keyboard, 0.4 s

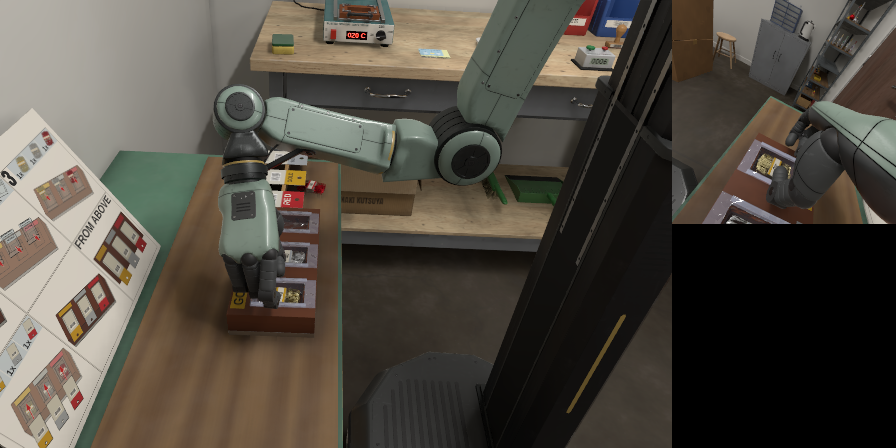R -60 542 545, 20 98 -5, -2 -5 -100, 23, tips 22 27 129, 22 86 131, 8 52 89, -13 49 79. Base. Camera 613, 3 61 79, 100 -5 0

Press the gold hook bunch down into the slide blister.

> a1 f1 s20 k10 e1 j10 x1
